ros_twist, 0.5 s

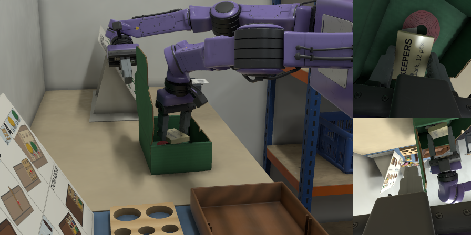R 634 -242 178, -16 83 -53, -98 -17 3, 0. L 510 -82 65, 9 -18 -98, -89 -46 1, 53. Base. Camera 546 1136 484, -4 -95 -30, -100 4 0

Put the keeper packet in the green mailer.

right_twist: {linear: {x: 0.000, y: 0.000, z: 0.000}, angular: {x: 0.00, y: 0.00, z: 0.00}}
right_gripper: {position: 0.001}
left_twist: {linear: {x: 0.000, y: -0.001, z: -0.027}, angular: {x: 0.00, y: 0.00, z: 0.00}}
left_gripper: {position: 0.066}
cmd_vel: {linear: {x: 0.000, y: 0.000}, angular: {z: 0.000}}
